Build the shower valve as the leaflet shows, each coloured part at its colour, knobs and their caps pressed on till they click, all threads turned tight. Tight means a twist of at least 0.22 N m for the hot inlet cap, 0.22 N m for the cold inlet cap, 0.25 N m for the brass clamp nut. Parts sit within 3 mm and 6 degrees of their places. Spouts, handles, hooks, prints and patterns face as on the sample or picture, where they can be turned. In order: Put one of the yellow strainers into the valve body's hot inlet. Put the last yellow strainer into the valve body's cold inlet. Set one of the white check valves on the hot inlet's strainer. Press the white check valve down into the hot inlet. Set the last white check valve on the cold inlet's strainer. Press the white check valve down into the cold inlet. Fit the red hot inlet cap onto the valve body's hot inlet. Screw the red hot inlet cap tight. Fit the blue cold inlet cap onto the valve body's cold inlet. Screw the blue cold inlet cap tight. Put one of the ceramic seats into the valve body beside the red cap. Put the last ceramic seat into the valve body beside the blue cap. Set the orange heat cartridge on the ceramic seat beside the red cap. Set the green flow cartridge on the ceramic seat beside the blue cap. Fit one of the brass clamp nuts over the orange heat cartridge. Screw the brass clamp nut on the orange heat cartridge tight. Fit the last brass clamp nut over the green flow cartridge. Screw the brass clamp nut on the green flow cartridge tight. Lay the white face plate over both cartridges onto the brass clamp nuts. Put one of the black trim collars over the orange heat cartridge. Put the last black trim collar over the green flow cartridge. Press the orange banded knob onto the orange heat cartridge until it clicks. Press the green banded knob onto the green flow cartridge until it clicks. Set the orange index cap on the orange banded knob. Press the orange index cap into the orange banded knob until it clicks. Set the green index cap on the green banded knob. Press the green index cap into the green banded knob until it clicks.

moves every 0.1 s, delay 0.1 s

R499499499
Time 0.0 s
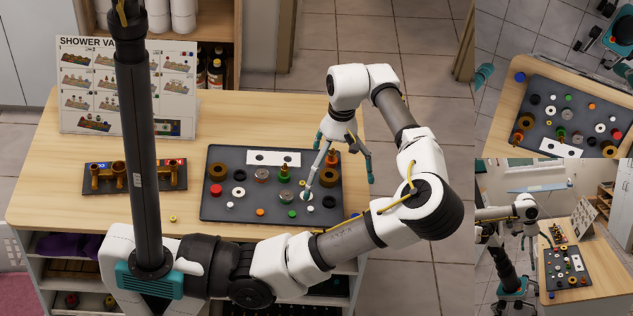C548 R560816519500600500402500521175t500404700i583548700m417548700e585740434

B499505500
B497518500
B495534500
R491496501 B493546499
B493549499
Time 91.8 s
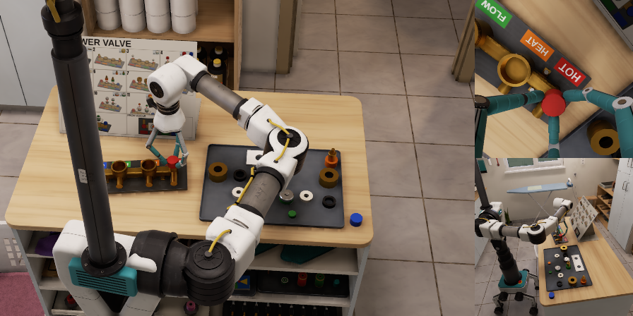C548 R457864573500600500597500523029t500479699i517511700m482511699e530802524

R498499499500546500500
R498499500500564499500t500511497i483490494m517489494
R499499500500572499500t500512497i481491493
R498499500500574500500
R499499500501575500500t500513496i480490492m518488493
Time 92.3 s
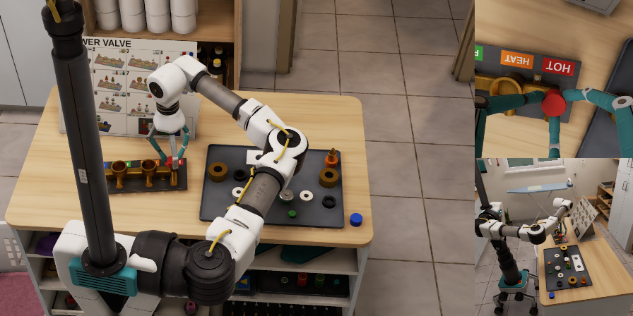C548 R457864573500600500593500463028t500479698i518510699m483511699e530802524

R499499500500575500500i479489492m519487493
R499499500500575500500t500515495i477488491m521486491
R499499500500575500500m522485491
R499499500500575500500
R499499499500575499500
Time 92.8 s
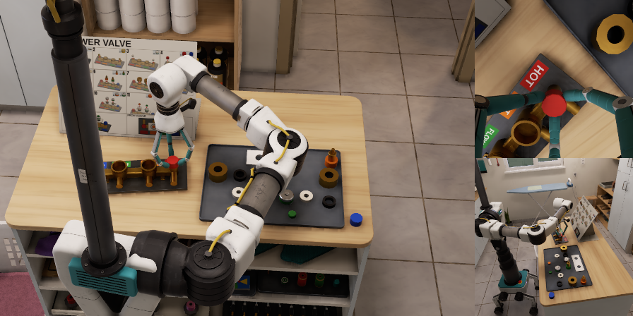C548 R457864573500600500512500401028t500480698i518510699m483511699e530803524

R499499500500575499500
R499498499500575499500i474491491m519483492
R499498499500571500500i473494491m516481492
R499498499500551500500i471498491m514477492
R499498499500529500500i470500490m511475492
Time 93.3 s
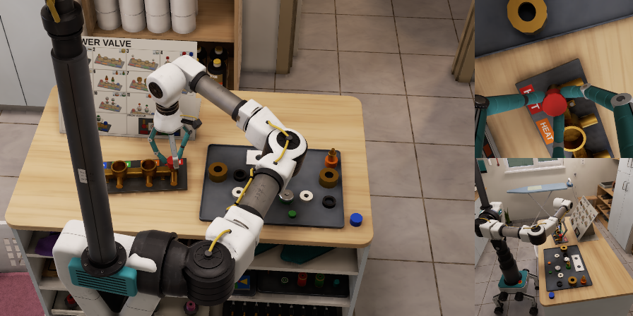C548 R457864573500600500420500440028t500480698i521504699m488515699e530804524

Rt500515495i470503491m511472491
Ri471506492m510470491
R498498501i471508492m510469491
hold
Rt500508498i488499497m508489497
Rt500501500i500499500m501500500
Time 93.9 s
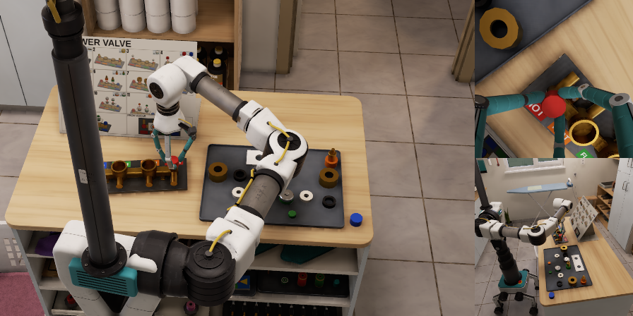C548 R457864572500600500408500462026t500480698i518502698m488517699e530804524

Rt500499500i501500500m499500500
Rt500498500i500502500m497499500
Rt500498500i500502500m497500500
Rt500498500i500503500m497501500
Rt500493500i505509499m491501500
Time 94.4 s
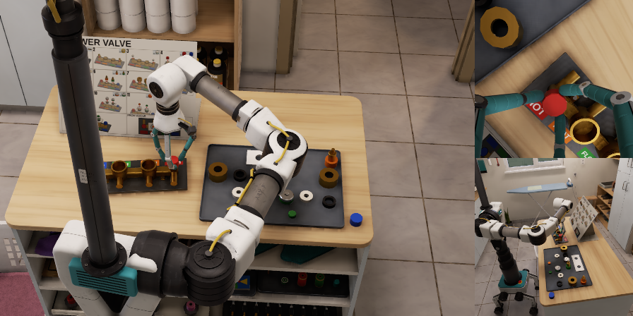C548 R457864573500600500407500462032t500477698i523502699m486518699e530804524

Rt500494501i506511500m490499501
Ri504510501m492497501
Ri500505501
R499495499i498501500m498498500
R499489499t500499500
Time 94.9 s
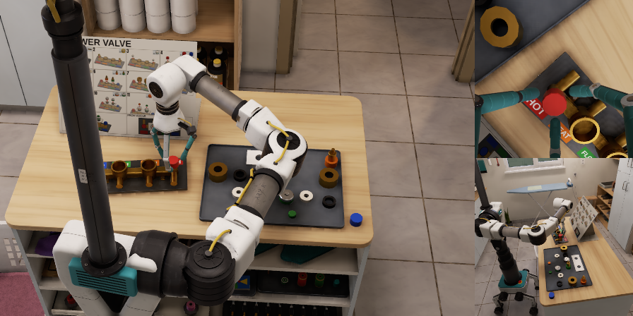C548 R457864573500600500407500462047t500471699i528515700m475516700e529804524

R506481496500498500500i499500500
R518475492500494500500
R535475486500489500500
R550480481500486500500
R560487478500483500500
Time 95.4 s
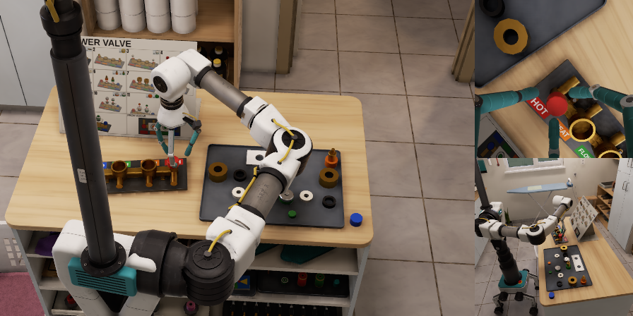C548 R462857571500600500410500457047t500470699i526515699m474515700e534801522

R564493476500481500500
R565497476500479500500
R565499475500477499500
R565500476499476499500
R564501476499475499500
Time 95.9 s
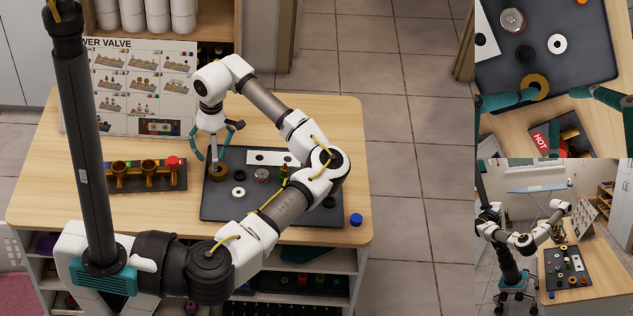C548 R488854563499600501425500434047t500470699i526515700m474515700e555801506

R564502476499474500500e537501450
R564504476500473500500e535500447
R565504476500473500500
R565505475500472499500
R564506476500472499500
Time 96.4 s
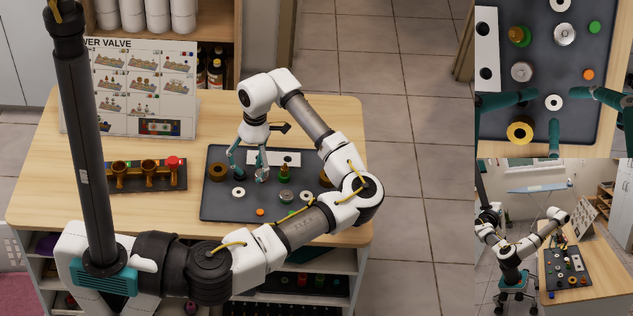C548 R516856554499600500454500411047t500470699i526515700m474515700e571801486

R564507476500472499500
R564507476500472499500
R564507476500473500500
R564508476500474500500
R564509476500474500500
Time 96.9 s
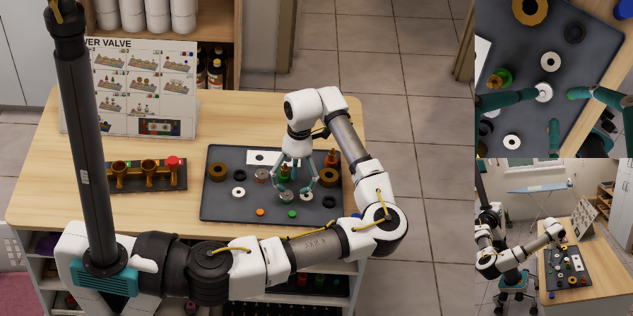C548 R544859545500600500492500400047t500470699i526515700m474515700e580803466

R564511476500475499500
R564512476500476499500
R561514477500478499500
R557515479500480499500
R546516482500482499500
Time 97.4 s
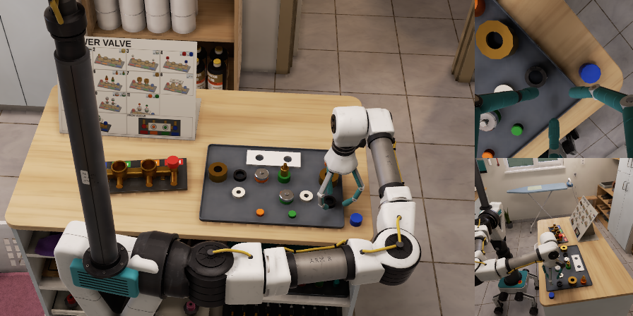C548 R571864537499600500526500404047t500470699i526515700m474515700e583803449

R532516487500485499500
R518512492500489500500
hold
R501502499
R499499500501499499500
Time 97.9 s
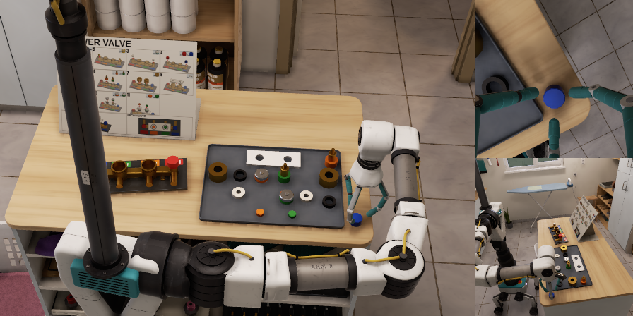C548 R585870532499600500545500411047t500470699i526515700m474515700e584804443

hold
hold
R498506499500500500500
R498513499
R498516499
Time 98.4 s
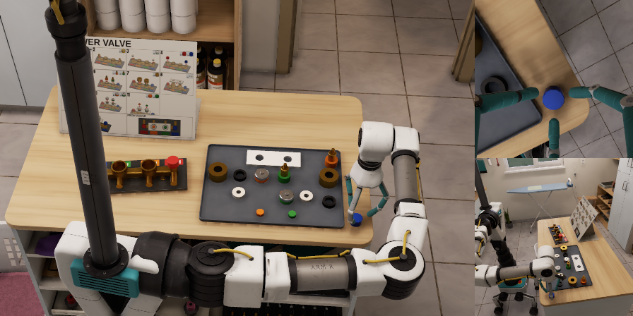C548 R585871532500600500546500411047t500470699i526515700m474515700e584804443

R499514499
hold
hold
hold
R498499499
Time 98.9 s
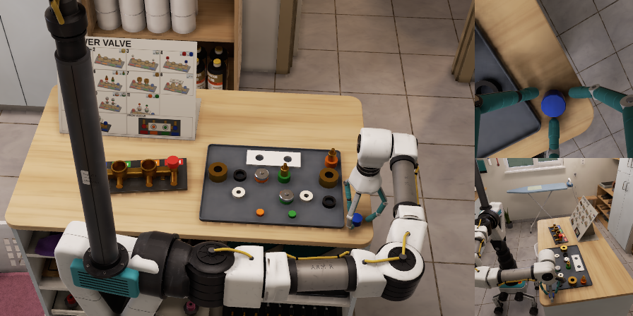C548 R585876532500600500546500411047t500470699i526515700m474515700e584805442

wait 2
Rt500505500i496497500m505497500
hold
Rt500505500i496497500m505497500
Rt500505500i496498500m505497500
Rt500505500i496498500m505497500
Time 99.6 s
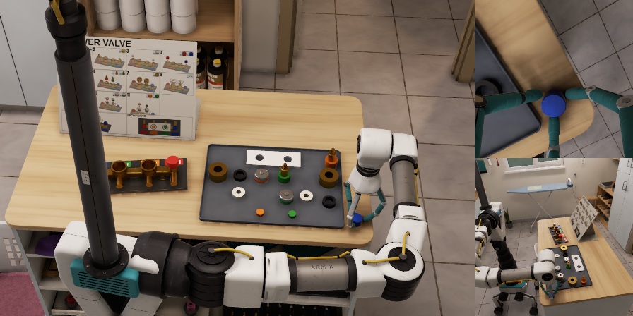C548 R585876532500600500546500411035t500476699i521512699m480512700e584805442

Rt500505500i496498500m505497500
Rt500501500i499500500m501499500
Rt500504499i494497498m506496498
Rt500508497i489493496m512493495
Rt500511496i485492495m515491494
R498495500500498500500
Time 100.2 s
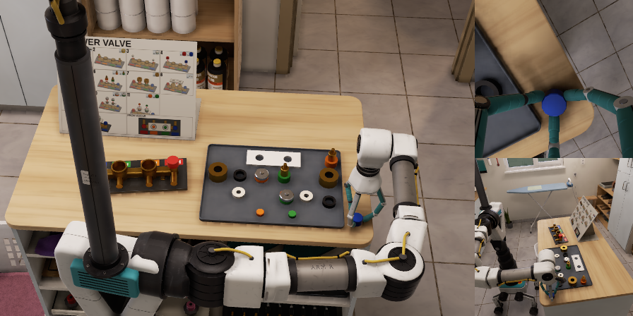C548 R585876532500600500546500411028t500479699i519510699m483510699e584805442

R498490500500496500500
R492482501500491500500i486492495e500495503
R482475503500486500500e500493505
R466470507500480500500
R450470510500476500500
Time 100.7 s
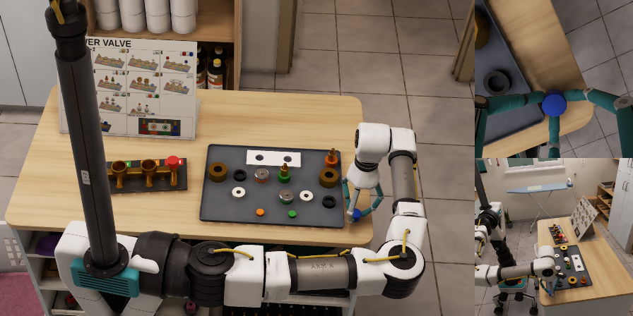C548 R582871532500600500555500417028t500480699i518510699m483510699e584804443

R439473514500473500500
R433477515500471500500
R430481515500469500500
R429484515500467500500
R428486515500466500500
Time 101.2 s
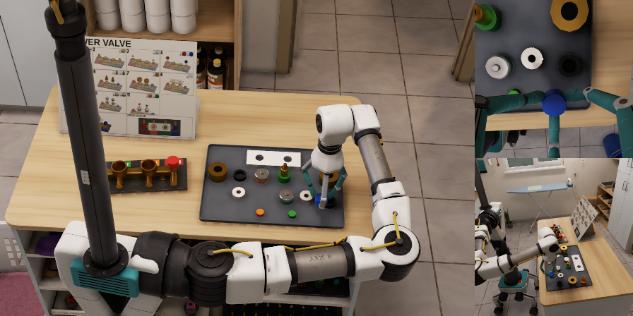C548 R557861538500600500583500445028t500480699i518510699m483510699e583803452

R428488515500464500500e491498542
R428489515500463500500e488497545
R428490516500461501500e486496546
R428491515500461501500
R428493515500460501500
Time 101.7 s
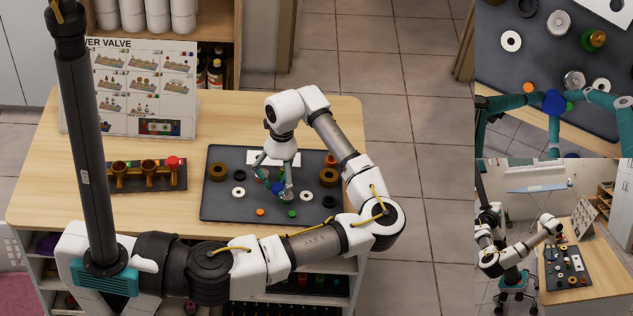C548 R527857543500600500600500495028t500480699i518510699m483510699e578802471

R428494515500459500500
R428494515500458500500
R428494515500458500500
R428495515500458501500
R428496516500458501500
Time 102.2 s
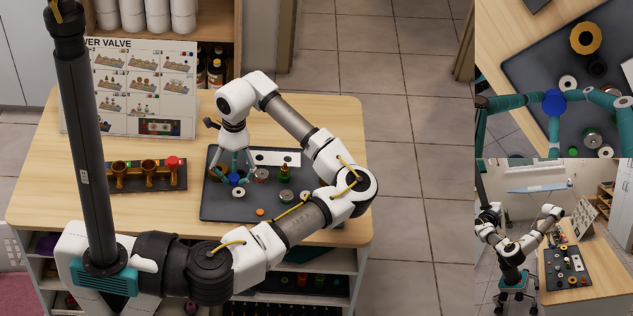C548 R498855549500600500586500552028t500480699i518510699m483510699e566801493

R428497516500458501500e457495548
R427497516501458500500e456485544
R427497515501459500500e452482542
R428498515501459500500e448486540
R428499515500460501500
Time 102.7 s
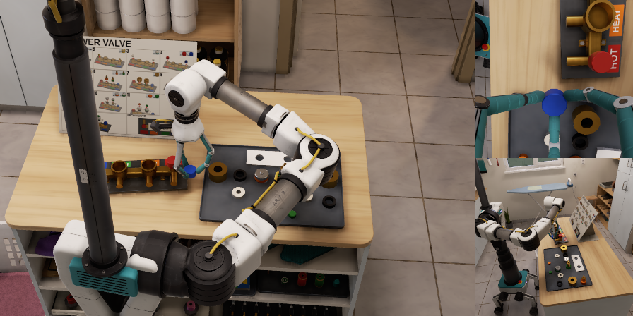C548 R468854555500600500541500591028t500480699i518510699m483510699e547797513

R429499516500461501500
R428500515500462501500
R428500515501464500500
R428501515501465500500
R428502515501467500500
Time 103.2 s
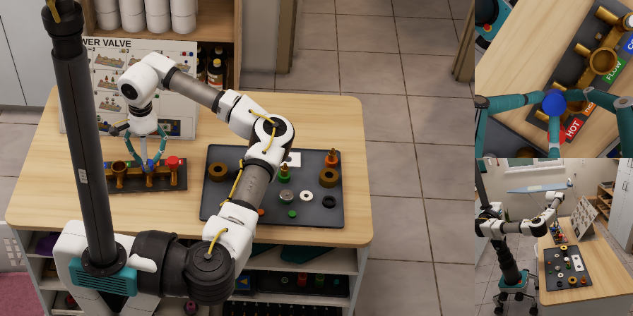C548 R438854561500600499487501599028t500480699i518510699m483510699e522795527

R428504515501469501500
R430505515501471501500
R433507514501473501500
R444509512501475500500
R459512508501478500500
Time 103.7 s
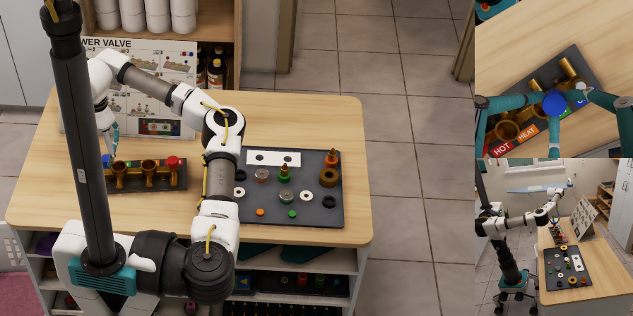C548 R409856567500600499447501585028t500480699i518510699m483510699e493795533

R476511504501484500500
R489507501501491501500
hold
hold
hold
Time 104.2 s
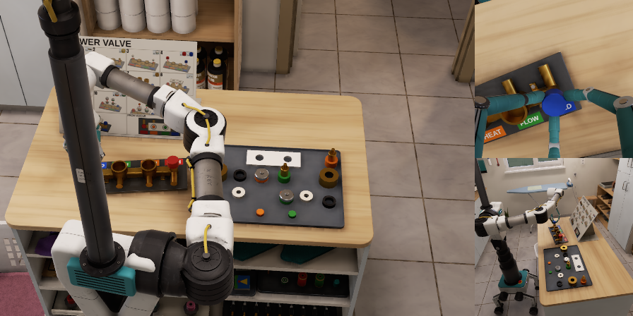C548 R401860568500600500432500574028t500480699i518510699m483510699e483796533

R500499499500500500500
hold
R500500500t500512496i482490493m517488493
R500501500t500513497i481490493m518487493
R501503501t500513496
R500504500t500514496m519489492
R500504500
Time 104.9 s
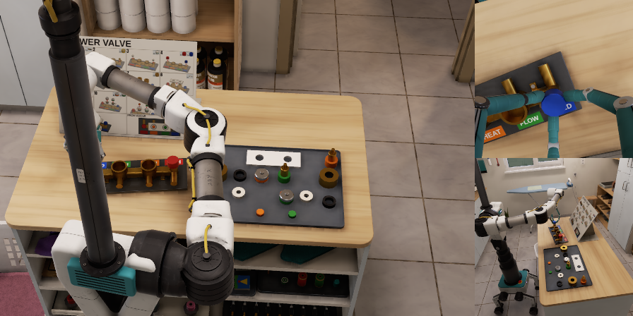C548 R401861569500600500432500574027t500479699i518510699m483509699e483797533

hold
R499502499
R500503499
R500504499500513499500
R500502499500537499500
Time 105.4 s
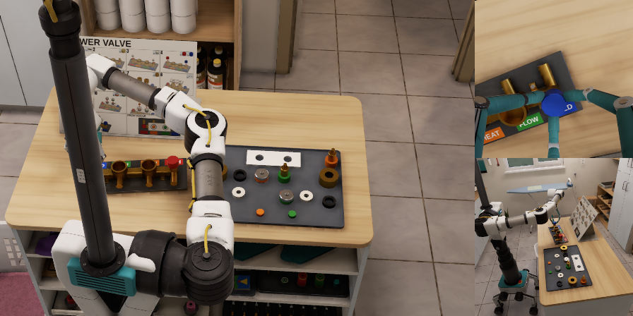C548 R401862569499600500432500574027t500480699i518510699m483509699e483797533

R499501499500559500500
R499500498500572500500t500512497i483491494m516490494
R499500498500577500500t500509498i487494496m512492496
R499500499500578500500t500511497i485492495m514491495
R499500499500578500500
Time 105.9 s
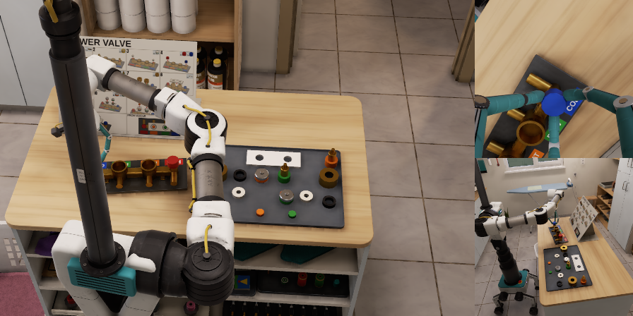C548 R401863568500600500500500600028t500479699i519510699m484510699e483798533

R499500499500578500500t500513496i483492494m516489494
R498500499500578500500t500514496i481491493m518488493
R498500499500578500500
R498500499500578500500
R498500499500578500500e499505500
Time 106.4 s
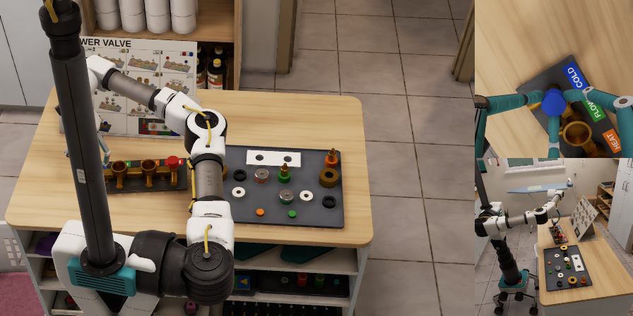C548 R401863568500600500590500544027t500480699i518510699m483510699e483798533

R498500500500579500500
R498500500500579500500
R498500500500579499500
R498500500500578499500
R498500500500578500500
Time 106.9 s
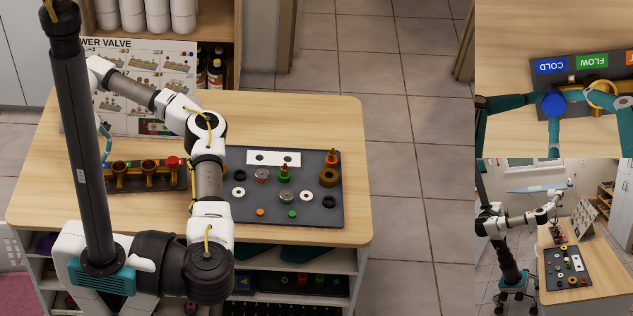C548 R401863568500600500579500438027t500480699i518510699m483510699e483799533

R499500501500578500500
R499500501500578500500
R499500501500578500500
R499500500500578499500
R500500500500578500500
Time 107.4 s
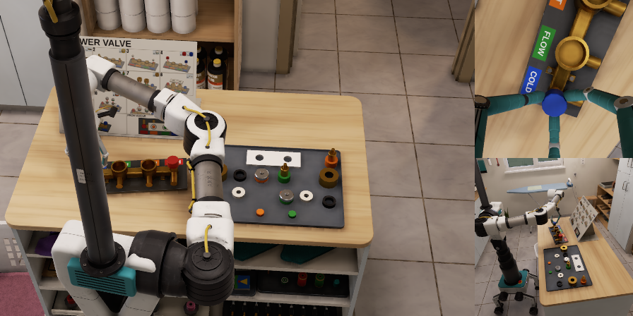C548 R401863569500600500479500402027t500480699i518510699m484510699e482799533

R500500500500578500500e498505501
R500500500500578500500
R500500500500578500500
R500500500500579500500
R500500499500565500500
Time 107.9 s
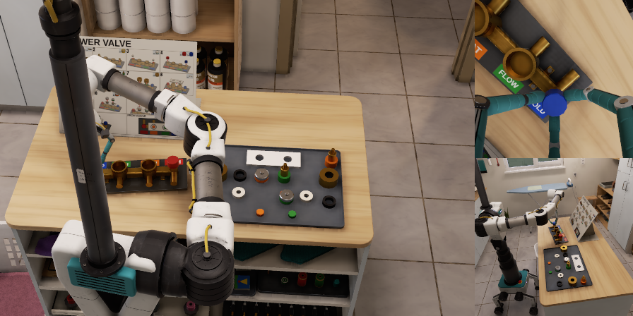C548 R401863569500600500403500475027t500480699i519510699m484510699e482800533

R500500499500542500500
hold
R499500500
hold
hold
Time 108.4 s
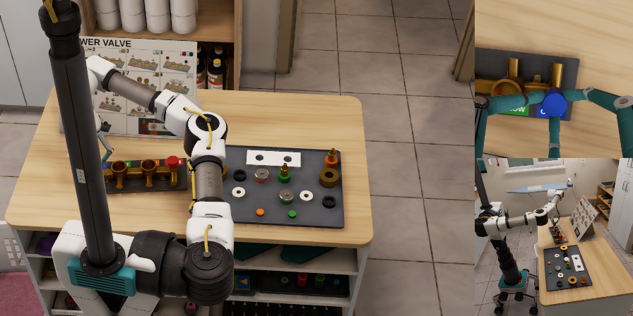C548 R401863569500600500406500533027t500480699i519510699m484510699e483800533

Rt500510497i485493495m513490495
Rt500503499i495498499m504497499
Rt500499500i501500500m499500500
Rt500499500i501501500m499501500
Rt500499500i501501500m498501500
Rt500498500i501501500m498501500
Rt500496500i502502500m497502500
Rt500497500
Ri501501500m496502500
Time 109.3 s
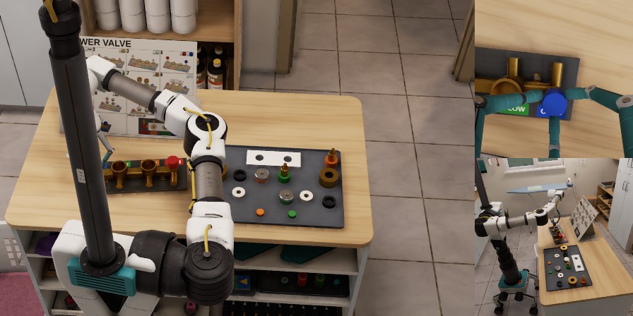C548 R401863569500600500406500533035t500476699i522512699m481512699e483800533

Rt500499500
R499499499500496500500i500501500
R499499498500475500500m499500500
R499499498500451500500
R499499498500432499500i501500500
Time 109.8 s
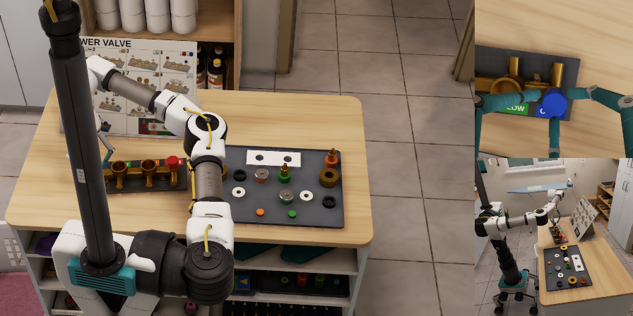C548 R401863569500600500404500527041t500473699i523513699m477514699e483800533

R499499499500425499500
R499499499500423500500
R499499499500422500500
R499499499500422500500
R499499499500422500500
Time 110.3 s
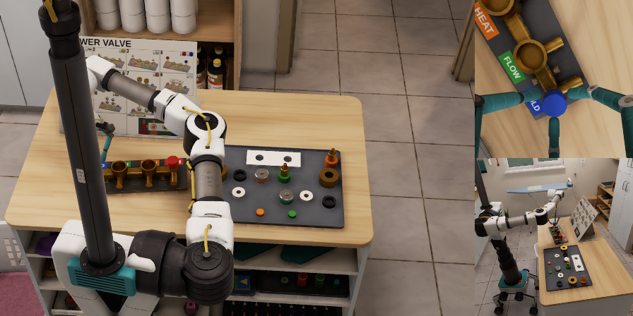C548 R401863569500600500427500432041t500473699i524513699m477514699e482799533

R499499499500422500500
R499499499500422500500
R500498499500422500500
R499498499500422500500
R499499499500422500500
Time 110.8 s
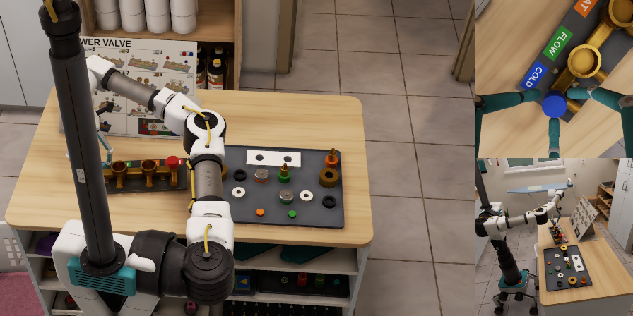C548 R401863569500600500529500404041t500473699i524513699m477514699e482798533

R499499499500422500500
R500499499500422500500
R500499499500422501500
R500499499500422501500
R499499499500422500500
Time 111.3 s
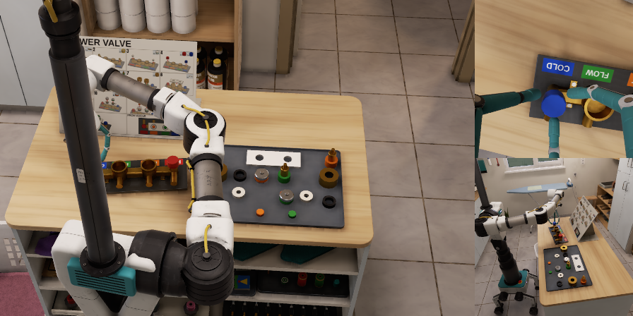C548 R401863569500600500599500484041t500473699i524513699m477514699e482797533

R499499499500422500500
R499499499500422500500
R499499499500422500500
R500499499500422500500
R499498499500422500500
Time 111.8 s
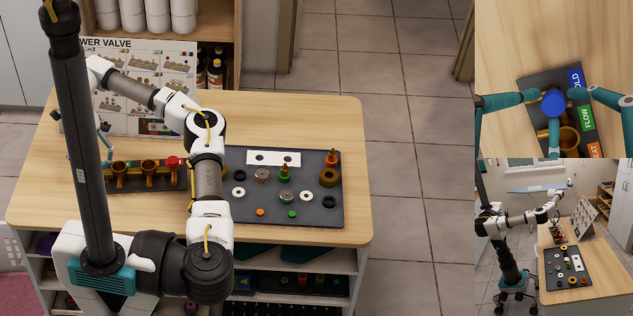C548 R401863569500600500558500581041t500473699i524513699m477514699e483797533

R499498499500422500500
R499499499500422500500
R499499499500426500500
R499499499500446500500
hold
